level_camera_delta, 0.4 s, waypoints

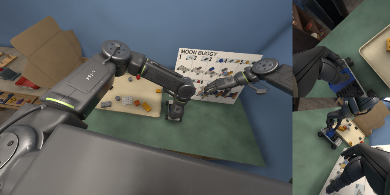R 374 449 292, 0 100 0, -99 0 12, 80, tips 13 -7 104, 18 85 106, 3 85 106, -11 86 102, -23 83 88. L 141 525 217, 2 94 34, 14 -34 93, 10, tips 13 -24 105, 19 -46 105, 5 -47 105, -8 -36 48, -18 -34 43. Camera 579, 0 86 52, 100 0 0

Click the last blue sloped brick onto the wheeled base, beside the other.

R501501501500500500501t500500500i500501500m500500500r500500500l500502499 L500504501500500501490t500489497i500504498m500502499r500500500l500500501
